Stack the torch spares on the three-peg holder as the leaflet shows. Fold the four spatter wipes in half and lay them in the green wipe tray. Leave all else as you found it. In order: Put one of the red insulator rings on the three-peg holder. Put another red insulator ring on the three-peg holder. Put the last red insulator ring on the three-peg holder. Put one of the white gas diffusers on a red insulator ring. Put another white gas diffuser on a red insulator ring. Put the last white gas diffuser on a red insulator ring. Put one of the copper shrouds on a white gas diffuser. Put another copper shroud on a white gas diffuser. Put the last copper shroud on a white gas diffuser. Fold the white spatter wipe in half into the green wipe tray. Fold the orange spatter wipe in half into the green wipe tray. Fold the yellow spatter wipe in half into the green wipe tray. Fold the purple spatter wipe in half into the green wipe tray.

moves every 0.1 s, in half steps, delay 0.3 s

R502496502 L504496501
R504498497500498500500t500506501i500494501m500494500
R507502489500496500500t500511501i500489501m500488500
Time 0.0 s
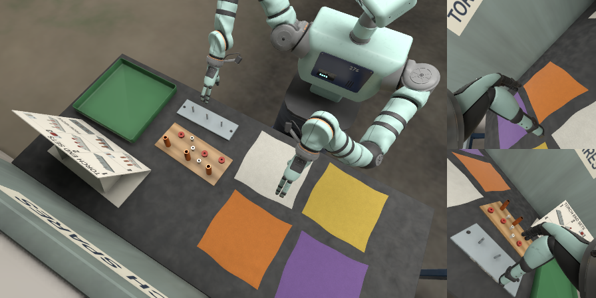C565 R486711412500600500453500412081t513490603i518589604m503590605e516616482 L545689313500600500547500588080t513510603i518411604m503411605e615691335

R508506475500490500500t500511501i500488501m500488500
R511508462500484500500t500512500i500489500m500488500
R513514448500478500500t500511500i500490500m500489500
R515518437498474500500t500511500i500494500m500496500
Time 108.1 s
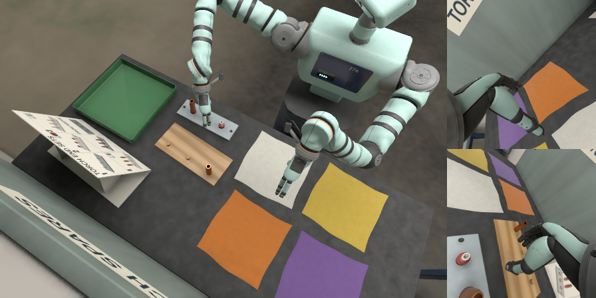C565 R482719385500600501508501400046t513510604i518568605m503569605e488652476 L545689313500600500547500588080t513510603i518411604m503411605e615691336

R508502418498492500500
R508502418498492500500
R509502420500494500500
R508510428500494500500
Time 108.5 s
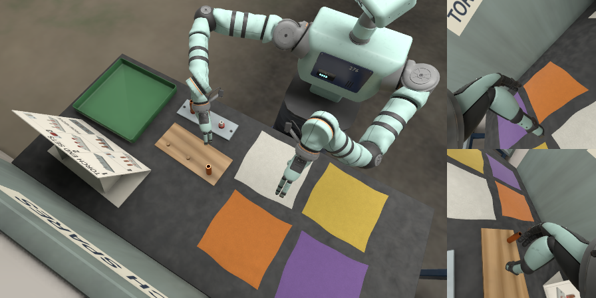C565 R483720366500600500513500401046t513510604i518568605m503569605e481669461 L546689313500600500547500588080t513510603i518411604m503411605e615691336

R508522440498494502500
R505540461498496502500
R503550481
R503554493
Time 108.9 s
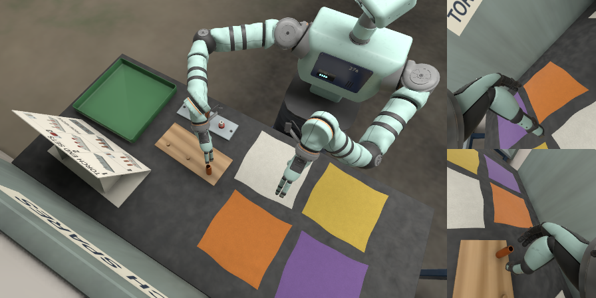C565 R484721350501600501518501402046t513510604i518568605m503569605e481678443 L545689313500600500547500588080t513510603i518411604m503411605e615691336

R502550500
R502542502
R504530501
R504522501
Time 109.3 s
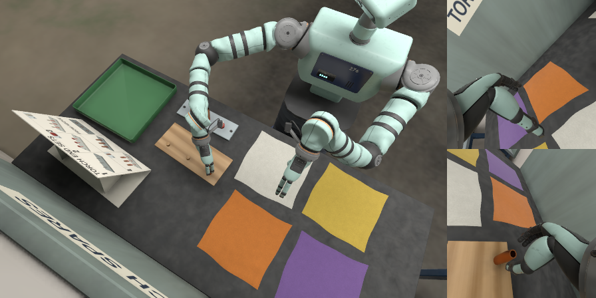C565 R484732342500600501520500402046t513510604i518568605m503569605e483685437 L545689313500600500547500588080t513510603i518411604m503411605e615691336

R502512502
R502504502
hold
hold
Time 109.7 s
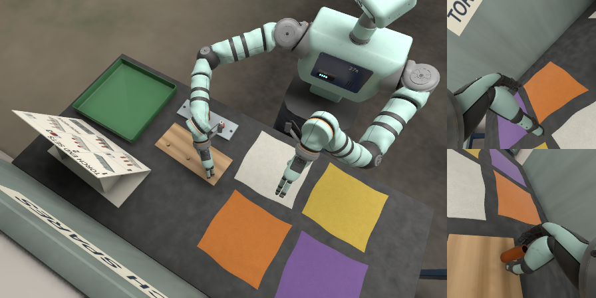C565 R484741342500600500520500402046t513510604i518568605m503569605e484689437 L545689313500600500547500588080t513510603i518411604m503411605e615691336

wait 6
Rt500506500i500495500m500495500
Rt500512500i500489500m500489500
Rt500513500i500488500m500488500
Rt500511500i500488500m500488500
Rt500501500i500499500m500499500
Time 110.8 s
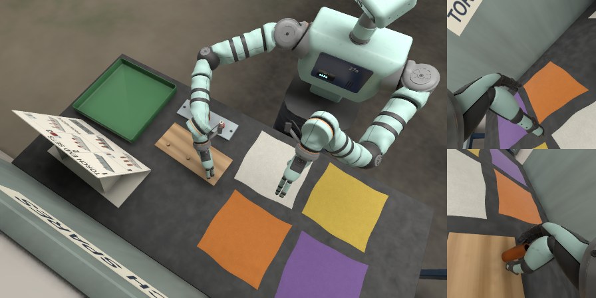C565 R484742342500600500520500402042t513512604i518566605m503567605e484690437 L545689313500600500547500588080t513510603i518411604m503411605e615691336

Rt500506499i500495499m500497499
Rt501512496i499492497m501496498
Rt501516495i499489497m501493498
Rt501512497i499492498m500495499
Ri500491498
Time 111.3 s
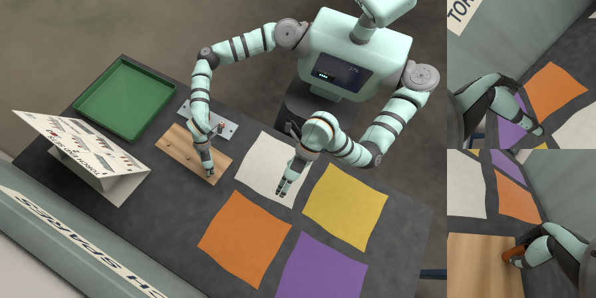C565 R484742342500600500520500402021t513522605i518556605m503557605e484690437 L545689313500600500547500588080t513510603i518411604m503411605e615691336

Rt501512497
Rt501513496
Rm501496498
hold
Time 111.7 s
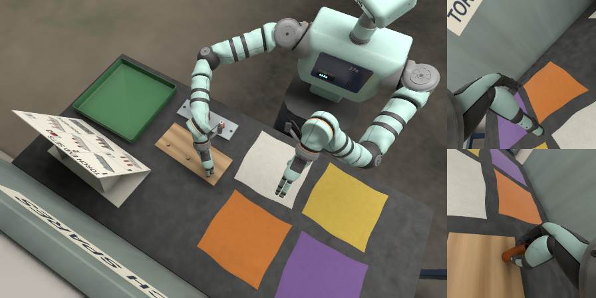C565 R484742342500600500520500402017t513525604i518554605m503555605e484690437 L545689313500600500547500588080t513510603i518411604m503411605e615691336

Ri499491497
R502494502t501514496
R502490502
R502482502
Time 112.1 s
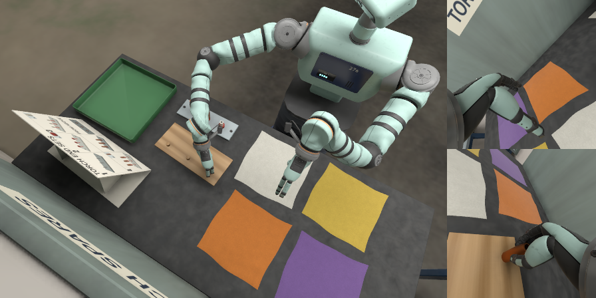C565 R484742342500600500520500402017t513525604i518554605m503554605e484690437 L545689313500600500547500588080t513510603i518411604m503411605e615691336

R504474501
R504466501
R502458500
R502452502
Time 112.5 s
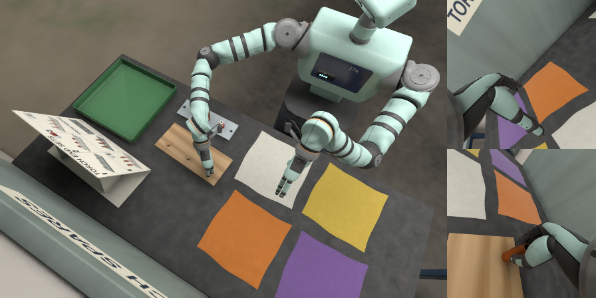C565 R484740342500600500520500402017t513525604i518554605m504555605e484689437 L545689313500600500547500588080t513510603i518411604m503411605e615691336

R505446507
R506448515
R510458525
R511468537500498500500
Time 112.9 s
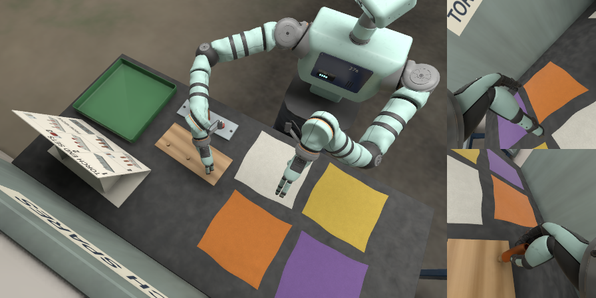C565 R484732342500600500520500402017t513525604i518554605m504555605e483685437 L545689313500600500547500588080t513510603i518411604m503411605e615691336

R513480549
R516490556
R517496560
R517498564500498498500
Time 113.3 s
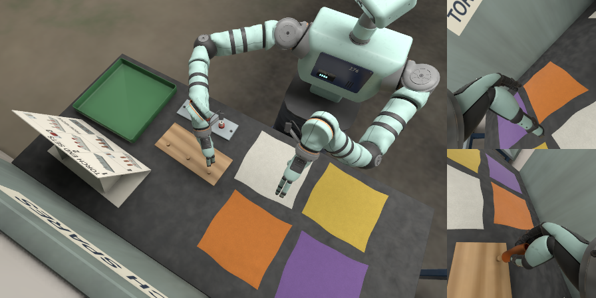C565 R485723347500600500521500402017t513525604i518554605m504555605e481680443 L545689313500600500547500588080t513510603i518411604m503411605e615691336

R517500564
R517500564500498500500
R517498564
R517498564
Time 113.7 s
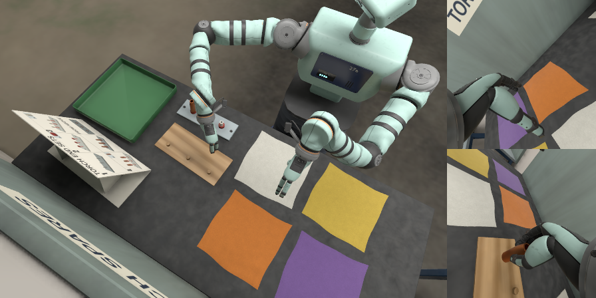C565 R489723360500600500521500402017t513525604i518554605m504555605e481674456 L545689313500600500547500588080t513510603i518411604m503411605e615691336

R517498564
R517498564502498500500
R517498562
R514498557
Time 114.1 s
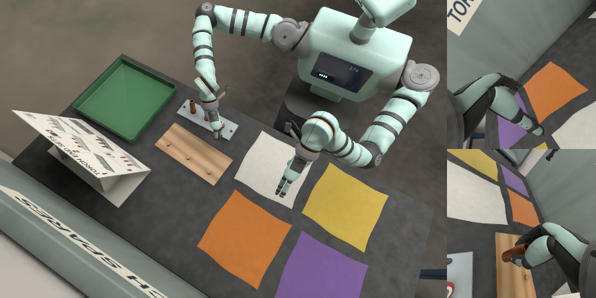C565 R492723374500600499522499402017t513525604i518554605m504555605e483665469 L545689313500600500547500588080t513510603i518411604m503411605e615691336

R513498551t502514496
R512498543500498498500
R509498533
R508498525
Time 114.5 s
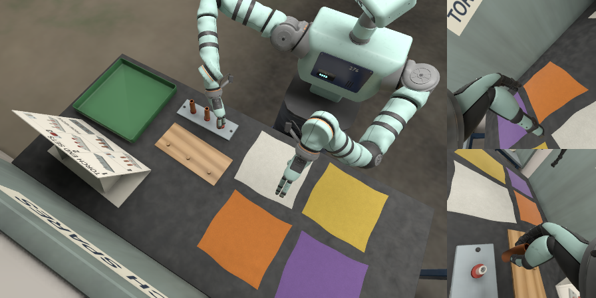C565 R495724388500600500523500403017t513525604i518554605m504555605e489651477 L546689313500600500547500588080t513510603i518411604m503411605e615691336

R507498517
R504496512
hold
hold
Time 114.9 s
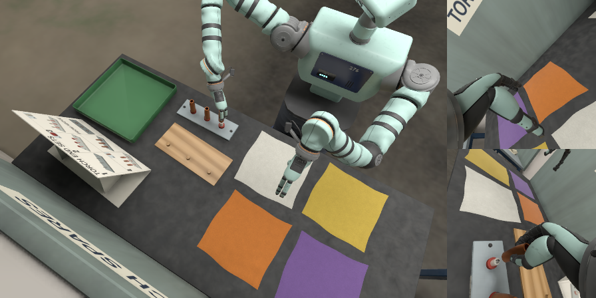C565 R497724395501600499524499403017t513525604i518554605m504555605e494641479 L546689313500600500547500588080t513510603i518411604m503411605e615691336

hold
hold
hold
hold
hold
